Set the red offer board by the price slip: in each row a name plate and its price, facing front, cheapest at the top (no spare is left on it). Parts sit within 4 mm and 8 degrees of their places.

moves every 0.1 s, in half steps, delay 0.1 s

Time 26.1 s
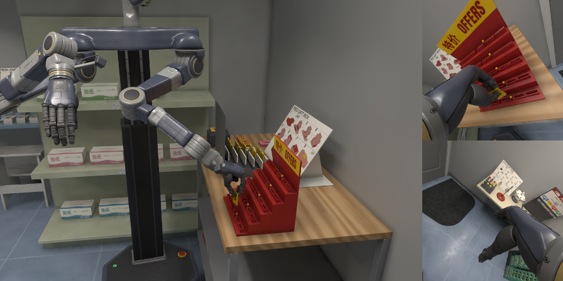C521 R409572454500600500526500403096t515488623i521606624m504606625r487607622l472604602e337560499 L523648506511599507406513468001t515461624i524446625m506446625r490457556l478459551e431573537

L511528469496528500500
L508526483496516500500
L506522495498506500500
L502512500
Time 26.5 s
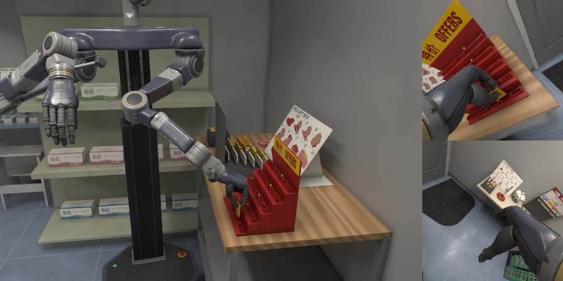C521 R409572454500600500526500403096t515488623i521606624m504606625r487607622l472604602e337560499 L525655499512599502402512485001t515461624i524446625m506446625r490457556l478459551e433577537

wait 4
L502500504
hold
hold
hold
L503504506500504500500
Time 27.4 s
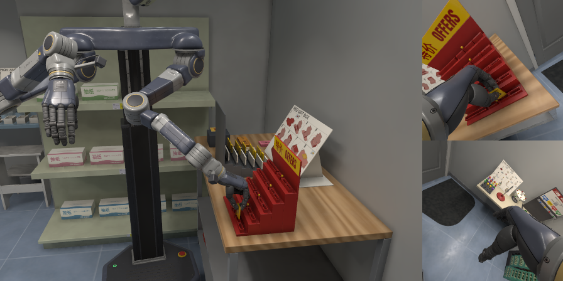C521 R409572454500600500526500403096t515488623i521606624m504606625r487607622l472604602e337560499 L525655499512599502402512485001t515461624i524446625m506446625r490457556l478459551e433578537

L503510508
L503516508500502498500
L500518504
L500520502
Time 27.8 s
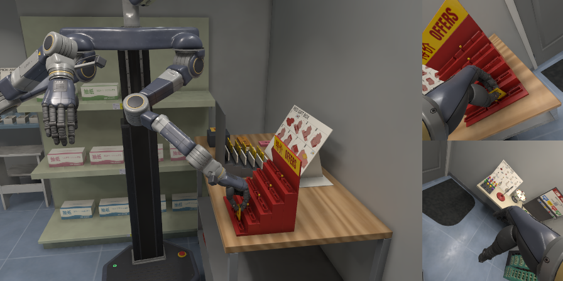C521 R409572454500600500526500403096t515488623i521606624m504606625r487607622l472604602e337560499 L525657500513599502402513487001t515461624i524446625m506446625r490457556l478459551e433580538

L500520502
L502514504
Le505498493
hold
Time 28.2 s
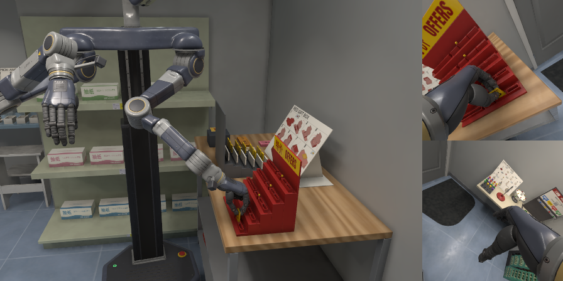C521 R409572454500600500526500403096t515488623i521606624m504606625r487607622l472604602e337560499 L525661500513599502402513487001t516461624i524446625m506446625r490457556l478459551e435583540

hold
hold
L500500502t501495498i499502499m500503499
Lt499500500i500501500m500501500
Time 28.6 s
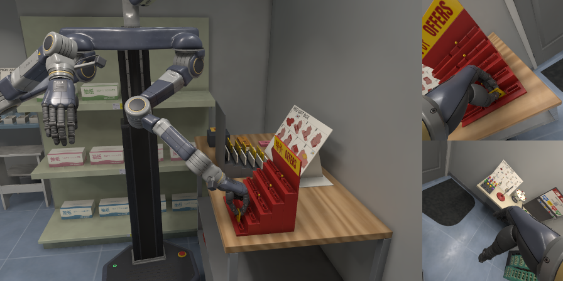C521 R409572454500600500526500403096t515488623i521606624m504606625r487607622l472604602e337560499 L525661500513599502402513487001t516461624i524445625m507446625r490457556l478459551e435582539

L498498502t500502500i500499500m500498500
Lt500503500i500497500m500497500
L500498502t500503500i500496500m500496500
L502494502m500496500
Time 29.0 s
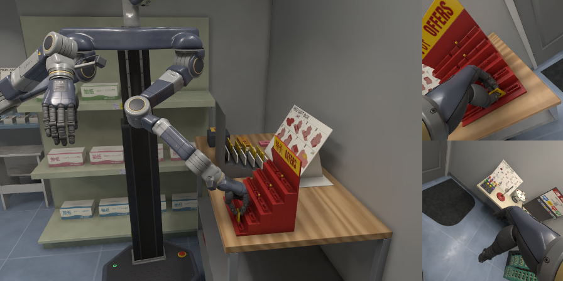C521 R409572454500600500526500403096t515488623i521606624m504606625r487607622l472604602e337560499 L525661500513599502402513487005t515464624i524444625m507444625r490457556l478459551e434582539

L501478506500498502500i500498500r500501502l500501501
L501464510500492502500t500501500i500498500r500502506l500502505
L502456522498480502500t500501500r500502504l500501504
L507454535496470504500r500502506l501501506
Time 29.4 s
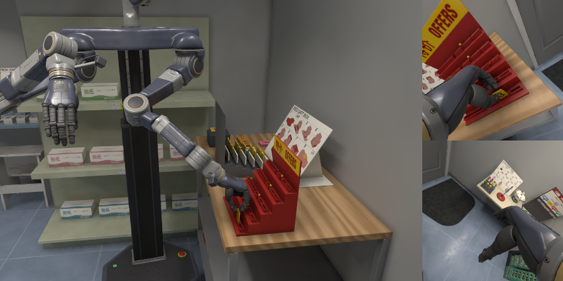C521 R409572454500600500526500403096t515488623i521606624m504606625r487607622l472604602e337560499 L525657501512599503402512484011t515466624i524440625m507440625r490458558l478460552e433579538

L510452547495460507500r500501505e504460474
L513450557495450507500l501501504e511458469
L516452565494446505500r500500502l500500502e515462470
L517456571494446505500e521466472
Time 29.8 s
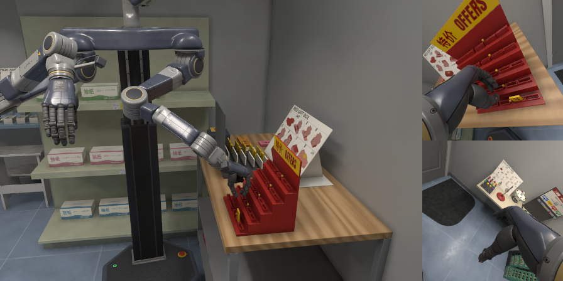C521 R409572454500600500526500403096t515488623i521606624m504606625r487607622l472604602e337560499 L526647510507600502411508456012t515466624i524439625m507440625r490460565l479461559e433571534

L517464579496446504500r500500501e527472471
L520470585498446504500
L521478592498444504500
L519484597498444504500e549490469
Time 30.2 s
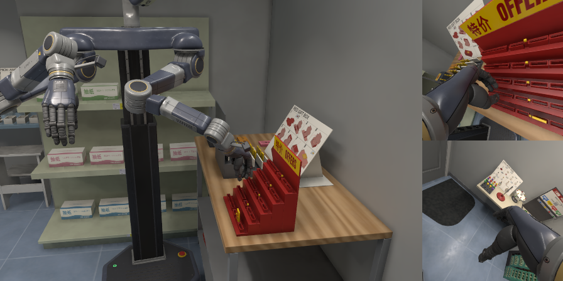C521 R409572454500600500526500403096t515488623i521606624m504606625r487607622l472604602e337560499 L530638527504600501436503423012t515466624i524439625m507440625r490460566l479461560e438564528

L519490597500446504500e557492469
L519492597500446504500e567492468
L517492595500446504500e574498471
L517492593502446504500e580500474
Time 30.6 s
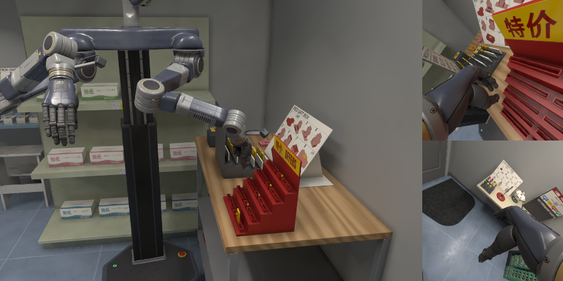C521 R409572454500600500526500403096t515488623i521606624m504606625r487607622l472604602e337560499 L534636547501600501473501404012t515466624i524439625m507440625r490460566l479461560e450562521

L516494587504444502500e587504480
L514496583502444502500e593504485
L515496577502446504500e600508493
L517498573504446504500e604510500
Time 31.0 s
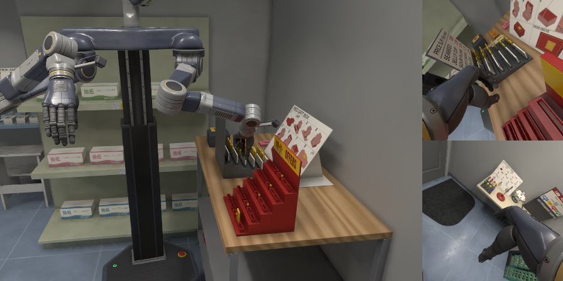C521 R409572454500600500526500403096t515488623i521606624m504606625r487607622l472604602e337560499 L537634566498600502514502401012t515466624i524439625m507440625r490460566l479461560e469562516

L517500571504446504500e607510510
L518502567505446506500e612510520
L520506562505446506500e613510530
L522510562505446506500e610512540
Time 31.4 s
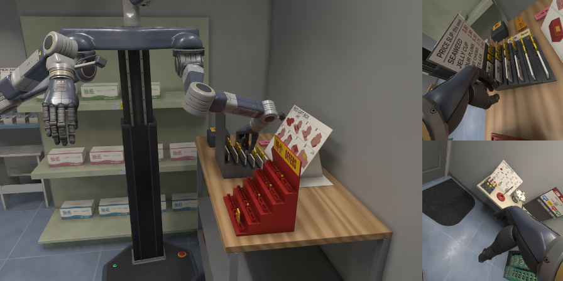C521 R409572454500600500526500403096t515488623i521606624m504606625r487607622l472604602e337560499 L541635583492600504557507418012t515466624i524439625m507440625r490460566l479461560e499565520

L524512562504446504500e609512552
L526516560505446506500e606510562
L528520560505446506500e601512575
L530522562505446506500e596512587
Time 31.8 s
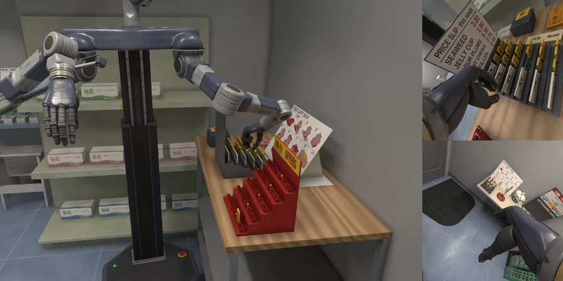C521 R409572454500600500526500403096t515488623i521606624m504606625r487607622l472604602e337560499 L546637594487599503582512444012t515466624i524439625m507440625r490460566l479461560e517567529

L530524563505446506500e590514600
L530526563505446506500e578514609
L528528560505450506500e567510614
L527528556505456506500e553508614
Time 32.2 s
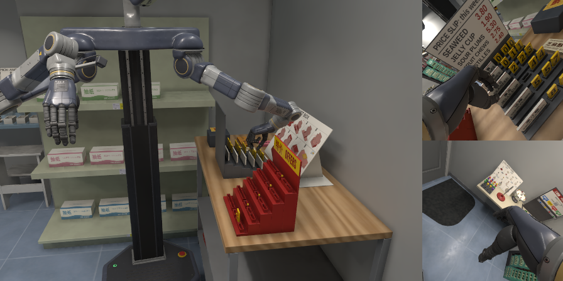C521 R409572454500600500526500403096t515488623i521606624m504606625r487607622l472604602e337560499 L553643607481598501597519483012t515466624i524439625m507440625r490460566l479461560e537570551

L522526544502464504500e535508599
L515526533502472502500
L508524519500484500500
L501520508500494498500
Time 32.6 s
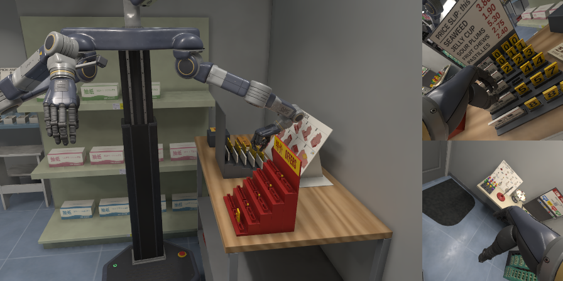C521 R409572454500600500526500403096t515488623i521606624m504606625r487607622l472604602e337560499 L558649617477597497597523511012t515466624i524439625m507440625r490460566l479461560e546572573

L498510502500498498500
L498504502
hold
hold
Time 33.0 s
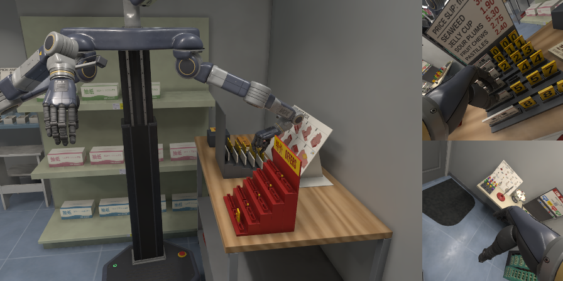C521 R409572454500600500526500403096t515488623i521606624m504606625r487607622l472604602e337560499 L558652618478597497596523514012t515466624i524439625m507440625r490460566l479461560e546574577

hold
hold
hold
L496498498
hold
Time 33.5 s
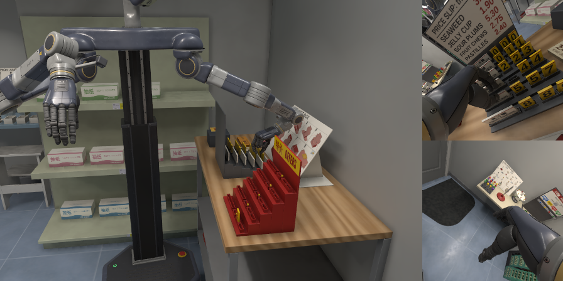C521 R409572454500600500526500403096t515488623i521606624m504606625r487607622l472604602e337560499 L558652618478597497596522514012t515466624i524439625m507440625r490460566l479461560e546574577

hold
hold
L496510500
L496522500
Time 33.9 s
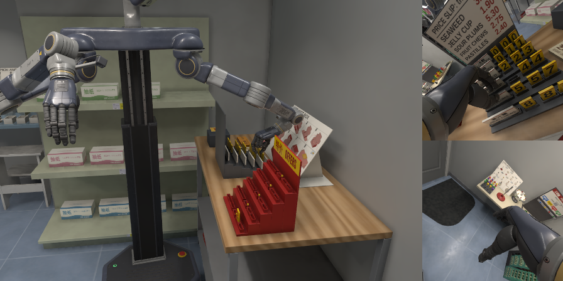C521 R409572454500600500526500403096t515488623i521606624m504606625r487607622l472604602e337560499 L558652618478597497596522514012t515466624i524439625m507440625r490460566l479461560e546574577

L496528500
L498526500
L498516502
L498504502
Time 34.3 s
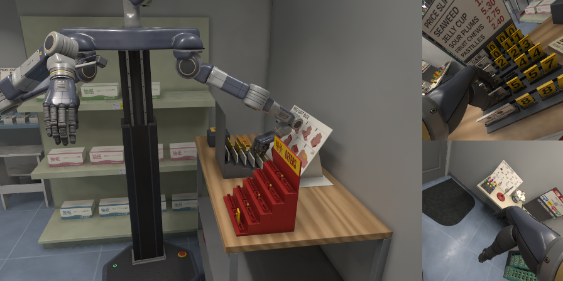C521 R409572454500600500526500403096t515488623i521606624m504606625r487607622l472604602e337560499 L557658618478597497596523514012t515466624i524439625m507440625r490460566l479461560e545577579

hold
hold
Lt500496500i500504500m500505500
hold
Lt500496500i500505500m500505500
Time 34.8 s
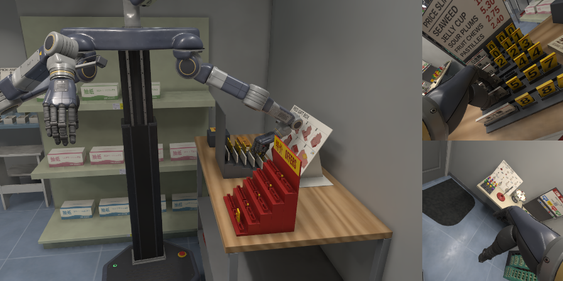C521 R409572454500600500526500403096t515488623i521606624m504606625r487607622l472604602e337560499 L557658618478597497596522514006t515464624i524442625m507443625r490460566l479461560e545577580

Lt500496500i500505500m500505500
Lt500501500i500505500m500501500
Lt500499500i499503500m499501500
Lt500494498i499501499m499503498r500500499l500500499
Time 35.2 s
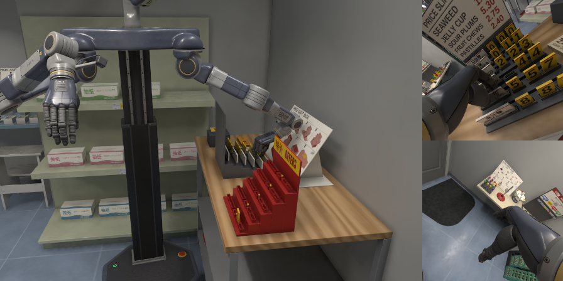C521 R409572454500600500526500403096t515488623i521606624m504606625r487607622l472604602e337560499 L557658618478597497596522514003t515464625i524446626m507445626r490460566l479461560e545577580

Lt501488496i499502498m499505497r500500497l501500497
Lt501487496i499504498m500506497
Lr500500497l501499497
Li499505498r500500497
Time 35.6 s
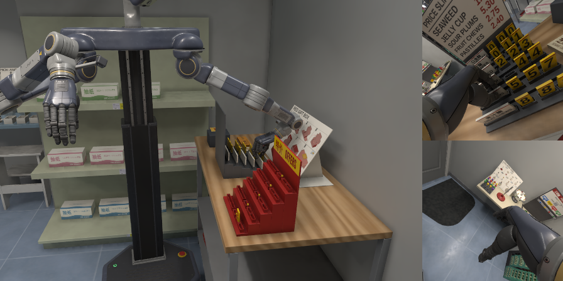C521 R409572454500600500526500403096t515488623i521606624m504606625r487607622l472604602e337560499 L558658618478597497596522514001t515462624i524446625m506446625r490460563l479461557e545577580

Lr500500497l500500498
L498488500500502500500r500500497l500500498
L500472498500504500500
L501456488500512498500r500499497l500499498e502474454
L502448476500524496500e495468428
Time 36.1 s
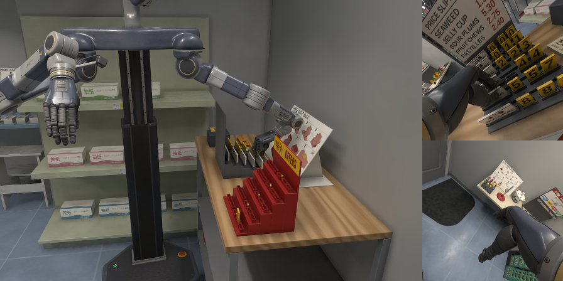C521 R409572454500600500526500403096t515488623i521606624m504606625r487607622l472604602e337560499 L558655617478597497597522512001t515462624i524446625m507446625r491460559l479460554e545576577

L503446464497536494500
L500444456497546492500r499499499l500499498
L496446452497550492500
L489452449495552494500e442480395
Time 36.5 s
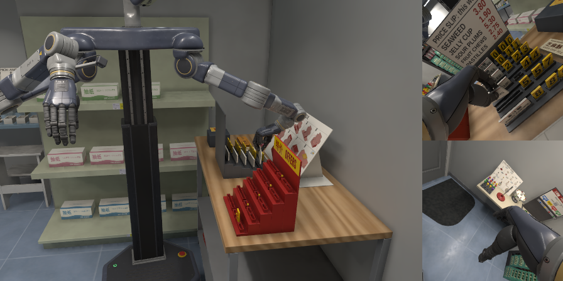C521 R409572454500600500526500403096t515488623i521606624m504606625r487607622l472604602e337560499 L559642609483599501597517482001t515462624i524446625m507446625r490459557l478459552e538569552

L477462450496554496500r500499499e428484398
L469470449498556496500e413490402
L461476449498554496500e399496411
L453484448498554498500e390498422
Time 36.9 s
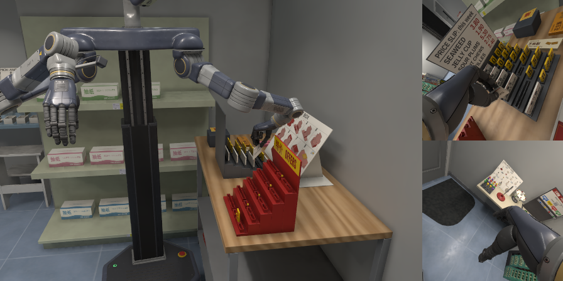C521 R409572454500600500526500403096t515488623i521606624m504606625r487607622l472604602e337560499 L555636599488599504585513449001t515462624i524446625m507446625r490458556l478458551e525567536

L451490448498554500500e381500433
L451494448500554500500e374502445
L451498448500554500500e368502458
L453502448500556500500e367500472
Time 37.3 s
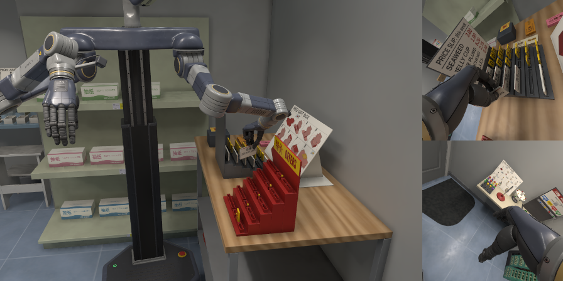C521 R409572454500600500526500403096t515488623i521606624m504606625r487607622l472604602e337560499 L545633587491599507557511419001t515462624i524446625m507446625r490458556l478458551e500566521

L457504448502554500500e368500486
L461506445502554500500e371500500
L463508445500554500500e375500512
L465510445500554500500e381496521
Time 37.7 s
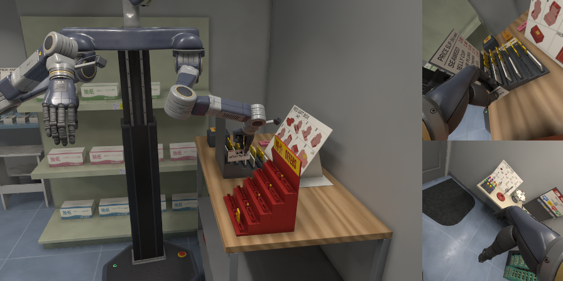C521 R409572454500600500526500403096t515488623i521606624m504606625r487607622l472604602e337560499 L535634574496599511514512402001t515462624i524446625m507446625r490458556l478458551e464566518

L467510443500554500500e388496530
L467510443500554500500e395498540
L467512445500554502500e404498545
L469510445500554502500e414496548
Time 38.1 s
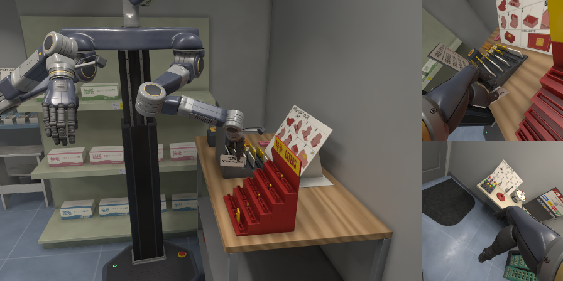C521 R409572454500600500526500403096t515488623i521606624m504606625r487607622l472604602e337560499 L528636562501599512478512403001t515462624i524446625m507446625r490458556l478458551e446566524

L471512442500554500500e424494549
L475514442500556500500
L479516444500556500500
L485520443500554500500
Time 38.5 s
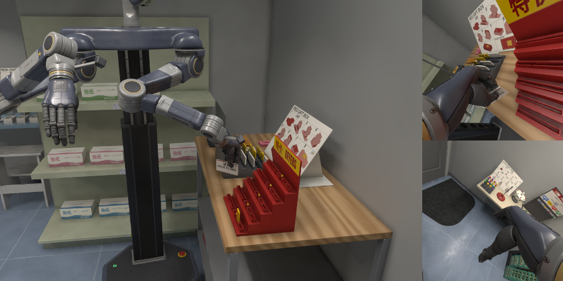C521 R409572454500600500526500403096t515488623i521606624m504606625r487607622l472604602e337560499 L521639548506599511436512424001t515462624i524446625m507446625r490458556l478458551e426566538

L491524443498554500500e469510537
L497528444498554500500e480510528
L503532447498552500500e490514519
L508534453498548500500e497518512
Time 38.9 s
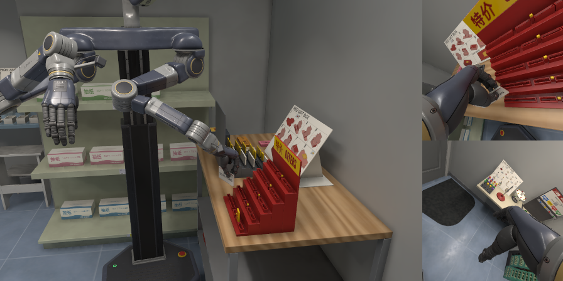C521 R409572454500600500526500403096t515488623i521606624m504606625r487607622l472604602e337560499 L519645535510599507411512456001t515462624i524446625m507446625r490458556l478458551e421569545

L508532461498540500500e503518506
L509530469496532498500e506516501
L506528481496522498500e508514499
L503524494498510500500
